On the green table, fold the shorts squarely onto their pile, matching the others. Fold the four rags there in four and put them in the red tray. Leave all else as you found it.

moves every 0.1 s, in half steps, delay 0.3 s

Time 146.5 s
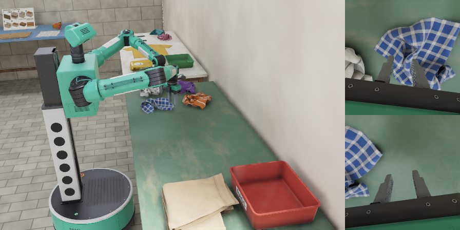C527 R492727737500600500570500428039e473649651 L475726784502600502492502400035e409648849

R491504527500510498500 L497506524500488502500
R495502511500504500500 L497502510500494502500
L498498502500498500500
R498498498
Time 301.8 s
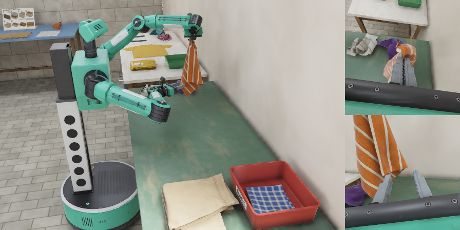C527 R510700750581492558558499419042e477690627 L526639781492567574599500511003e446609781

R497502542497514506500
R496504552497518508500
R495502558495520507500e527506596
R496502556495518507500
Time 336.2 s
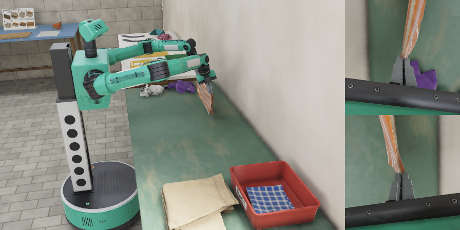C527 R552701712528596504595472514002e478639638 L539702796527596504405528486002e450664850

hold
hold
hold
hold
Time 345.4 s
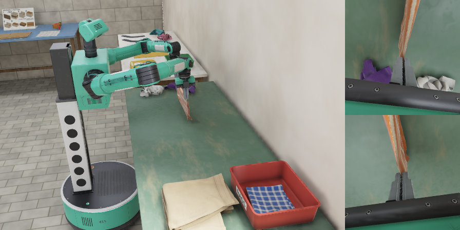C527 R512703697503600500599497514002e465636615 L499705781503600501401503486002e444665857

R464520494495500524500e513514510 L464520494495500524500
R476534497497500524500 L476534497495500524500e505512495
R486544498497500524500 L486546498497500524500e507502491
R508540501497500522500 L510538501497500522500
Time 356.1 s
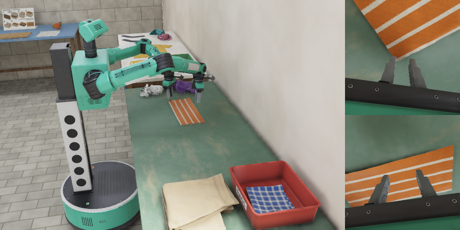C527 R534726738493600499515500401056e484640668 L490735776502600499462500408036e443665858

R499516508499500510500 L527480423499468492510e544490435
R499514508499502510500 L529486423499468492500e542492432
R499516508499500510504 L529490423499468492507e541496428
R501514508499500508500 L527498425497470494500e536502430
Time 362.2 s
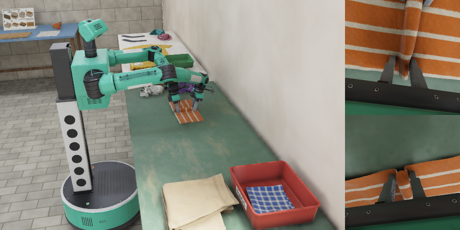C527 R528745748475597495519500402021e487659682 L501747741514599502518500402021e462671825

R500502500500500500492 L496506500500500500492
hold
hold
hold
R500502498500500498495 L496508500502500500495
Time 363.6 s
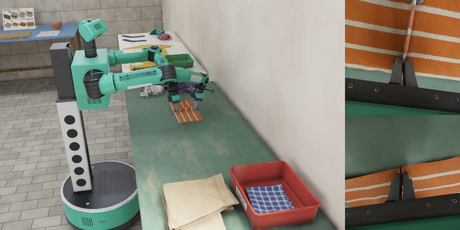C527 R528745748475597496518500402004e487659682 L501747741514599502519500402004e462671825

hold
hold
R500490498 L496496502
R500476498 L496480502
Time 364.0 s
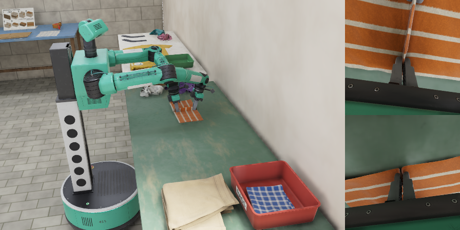C527 R528745748475597495519500402004e487659683 L501747741514599502519500402004e462671825

R500452500 L496456500
R498432500 L496436498e498460504
R498416500500504498500e492456497 L496420500500502500500
R500408496500506500500 L498410500500506500500
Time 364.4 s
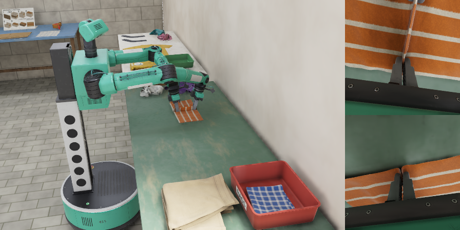C527 R528743748474597495519500402004e487656682 L501744741514599503519500402004e462669826

R507398495500514500500 L504400502500514500500
R509396489500522500500 L507400507500522502500
R514398484500526500500 L511402511500526502500
R516406482500526500500 L513408512500526500500
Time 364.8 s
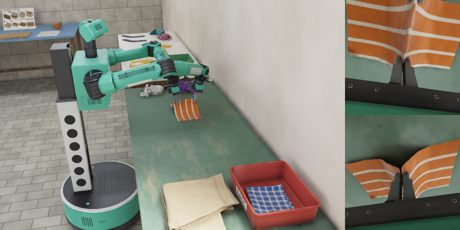C527 R528726747474597496516500401004e485646680 L501727741514599502516500401004e461659827

R516422484500528500500 L513424512500528500500
R514438484500532498500 L515440514500530500500e491474509
R514450482500534498500 L516450516500534500500
R512454479500536500500 L518454516502536500500
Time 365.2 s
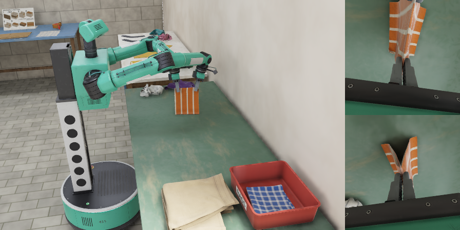C527 R531706744474597500498500400004e483638676 L504708743514599499497500400004e459651830

R512460481502536500500 L518462516502536500500
R512462481500536498500 L520464516500536500500
R512466481500536498500e493482489 L522466519500536500500
R512468481500538500500 L522468519500536500500
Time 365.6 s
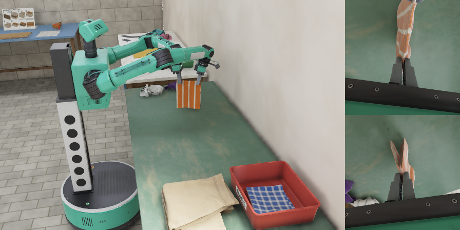C527 R534696741475597507473500404004e481633671 L508697747513599497473500404004e457648831

R514470484500538500500 L524472517500536500500
R514472482500536498500 L526474517500536500500
R516472482500536498500 L528474515502536500500
R516472484500536496500 L529474513502536500500
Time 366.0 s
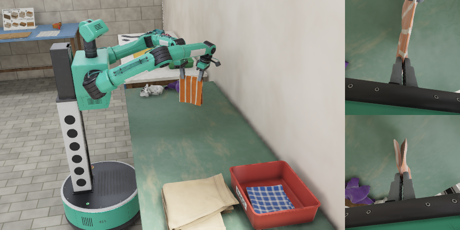C527 R537688737478596514446500416004e479629668 L514690750512599492446500416004e456647832

R516472486501536494500 L529474511504534496500
R516472486503536492500 L533474512505534495500e504490482
R518474486503536490500 L535474512507534493500
R518476486503536490500 L539476513507534493500
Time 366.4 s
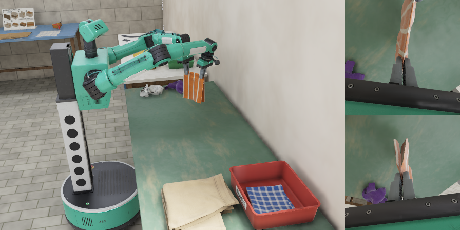C527 R540683735482597519429501429004e477625664 L521685753511599490429500430004e457647830

R518478488503536490500e495496477 L543478513507534491500
R517478490503536488500e495498477 L547478513505534491500
R517478490503534488500e492490485 L547478513505534491500
R517478492503534490500 L547480513505534493500
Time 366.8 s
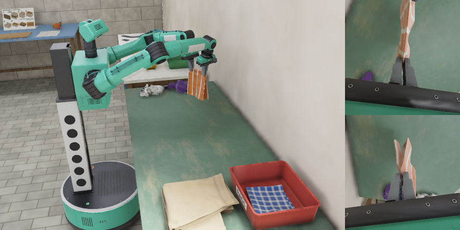C527 R543678733493597525414507450004e475621658 L529680754513599490414507450004e458645826

R515482492503532492500 L545484513505530493500
R513486493503528492500e497496494 L541488511505526493500
R511492493503520494500e503506492 L531490510505520493500
R507494495500514496500e507512495 L519494508505512495500
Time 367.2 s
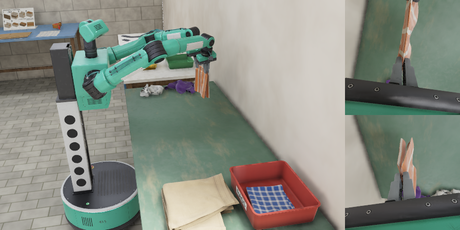C527 R547674732506596528405514473004e472618655 L539676756517598489405513473004e460644820

L509496507502506498500
hold
hold
hold
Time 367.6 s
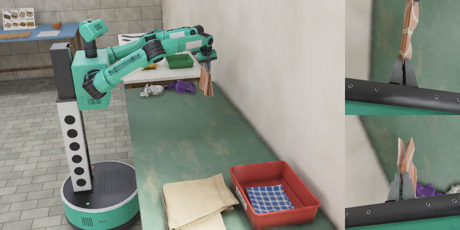C527 R549673731512595529403517485004e472618653 L545675757519597488403517486004e461644817

hold
hold
hold
hold
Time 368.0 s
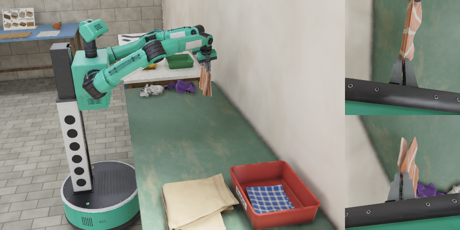C527 R549673731513595529403517486004e472618653 L545674757519597488402517486004e461644817

hold
hold
hold
hold
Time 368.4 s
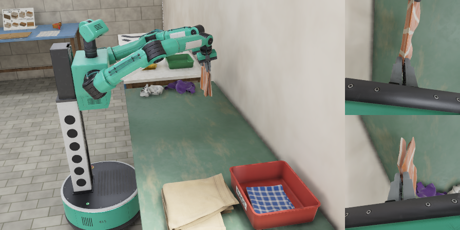C527 R549673731513595529403517486004e472619653 L545674757519597488402517486004e461644817

hold
hold
hold
hold
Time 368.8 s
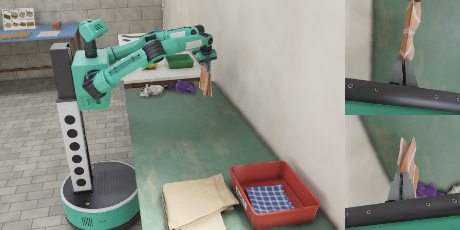C527 R549673731513595529403517486004e472619653 L545674757519597488402517486004e461644817

hold
hold
hold
hold
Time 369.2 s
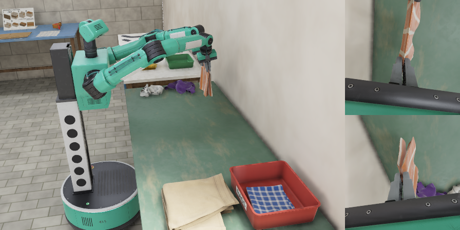C527 R549673731513595529403517486004e472619653 L545674757519597488402517486004e461644817

hold
hold
hold
B500499500
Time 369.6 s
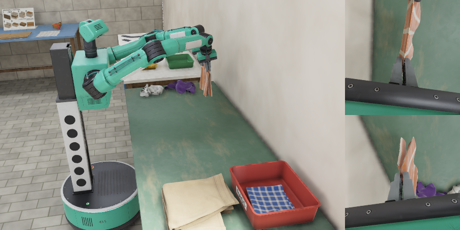C527 R549673731513595529403517486004e472619653 L545674757519597488402517486004e461644817

B500495500
L497500506 B500489500
B500484500
B501479500
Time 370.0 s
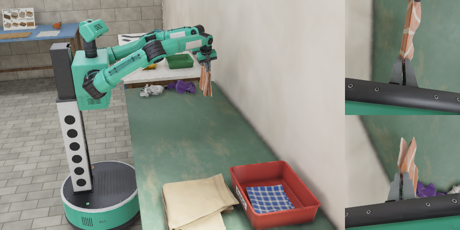C527 R549673731513595529403517486004e472619652 L545674757519597488402517486004e461644816

B501474499
B501468499
B501463500
R499498492 B501459500
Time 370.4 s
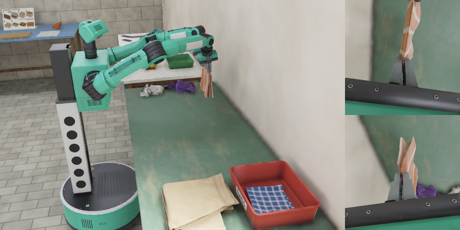C527 R550672724513595529403517486004e474618644 L547674750519597487402517486004e463644808

B501455499
B501451499
B501446499
B501443499
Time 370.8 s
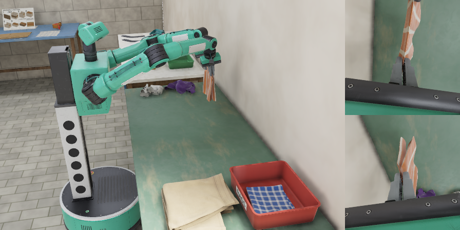C527 R554672708513595529403517486004e477618627 L550674734519597487402517487004e466644791

B501439499
B501436499
B501433499
B502430499
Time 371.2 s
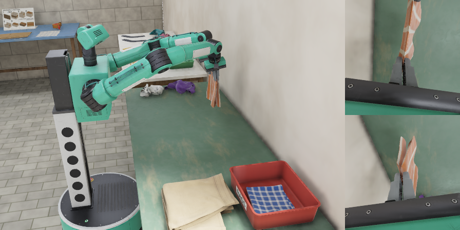C527 R558672685513595529402517486004e481618604 L554674711519597487402517487004e471644767

B502428499
B502427499
B501425499
B501423499
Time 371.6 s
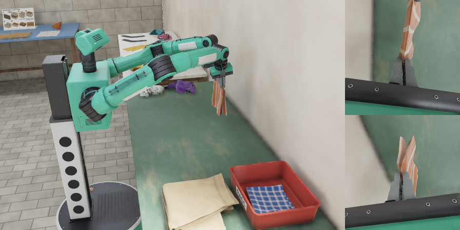C527 R563672656513595528402517486004e486618575 L559674682519597487402517487004e476644738

B502423499
B502423499
B502423499
B501423499
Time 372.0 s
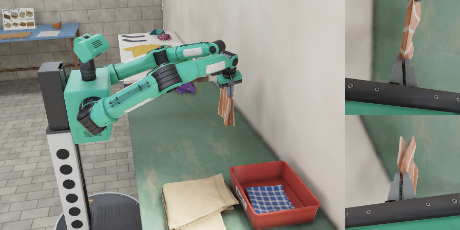C527 R569672624513595529402517487004e492618543 L565674650519597487402517487004e482644707

B501424499
B501425499
B502426499
B502428499
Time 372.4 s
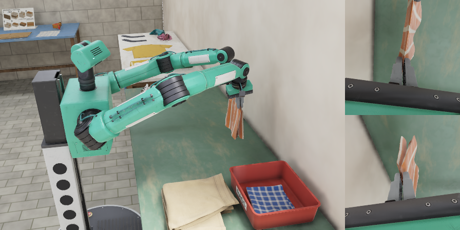C527 R575672588513595529402517487004e497619511 L572674614518597487402517488004e488644675

B502431499
B501433499
B501436499
B501439499
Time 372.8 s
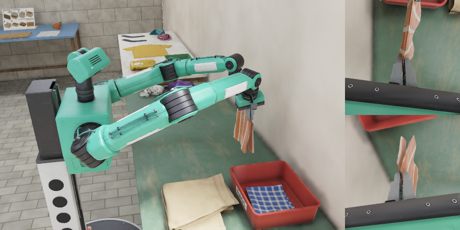C527 R580672561513595529402517487004e502619481 L577674587518597487402517488004e494644644

B501443499
B501446499
B501450500
B501454500
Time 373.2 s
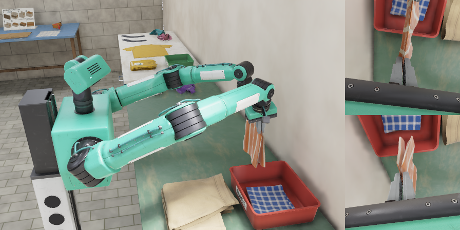C527 R584672534513595529402517487004e506618455 L581674560518597487402517488004e498644619

B501459499
B501464499
B501469500
B501474500
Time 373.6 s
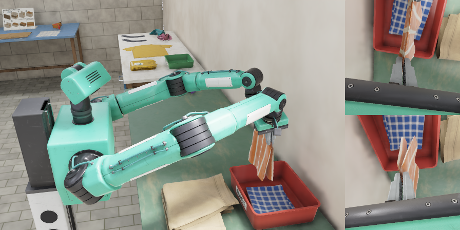C527 R588672514513595529402517488004e510619435 L585674540518597487402517488004e502644599

B501479499
B500484500
B500489500
hold
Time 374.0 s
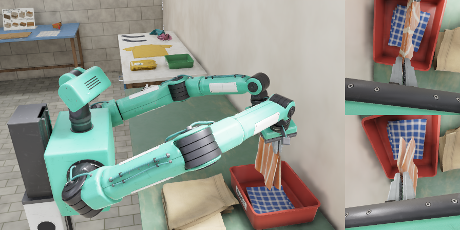C527 R590672501513595529402517488004e512618424 L587674527518597487402517489004e504644588

hold
hold
hold
hold
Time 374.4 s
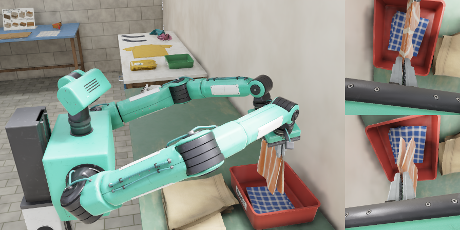C527 R591672497513595529402517488004e512618421 L587674523518597487402517489004e504644585

hold
hold
hold
R498498502500500500500 L496498502500500500500
